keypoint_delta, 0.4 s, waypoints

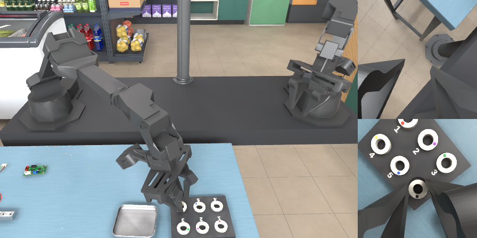R 4 467 379, 24 97 -11, -40 0 -92, 25. L 309 349 580, -22 97 -11, -46 0 89, 38. Camera 488, 0 55 84, 100 0 0

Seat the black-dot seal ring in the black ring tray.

R503501498498499496502499504 L500500500502500496498500504
